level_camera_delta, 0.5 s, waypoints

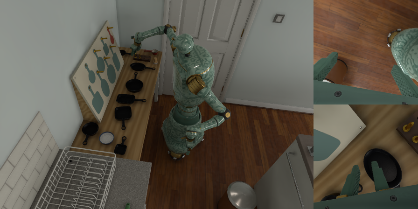R -178 1271 1836, -32 95 5, 59 16 79, 25. L 306 1522 951, -2 100 0, 2 0 100, 110. Base. Camera 2218, 3 73 68, 100 -4 0

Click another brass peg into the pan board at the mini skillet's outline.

R556562637494501463500 L500500500 B500500500
